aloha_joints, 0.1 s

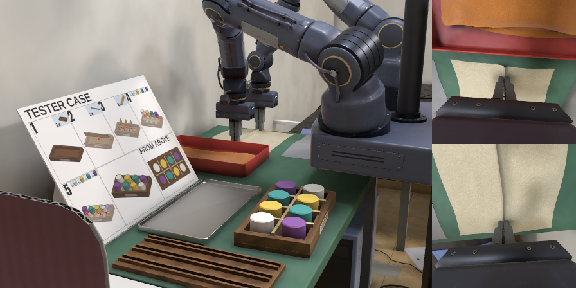R joints -6 54 -22 96 -5 29 85, 488 -246 22, 0 0 -100, 100 5 0, 2. L joints -12 74 23 81 -56 52 -21, 479 -57 22, -1 0 -100, 100 6 -1, 2. Torso joints 573. Base. Camera -257 1310 472, 49 -83 -28, -86 -50 -2
[-0.214, 1.283, 0.406, 1.406, -0.969, 0.909, -0.369, 0.02, -0.109, 0.950, -0.379, 1.681, -0.079, 0.505, 1.481, 0.02, 0.573, 0.000, 0.000, 0.000]

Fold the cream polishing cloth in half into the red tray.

[-0.216, 1.267, 0.412, 1.409, -0.959, 0.923, -0.374, 0.05, -0.121, 0.929, -0.384, 1.686, -0.080, 0.523, 1.483, 0.04, 0.573, 0.000, 0.000, 0.000]
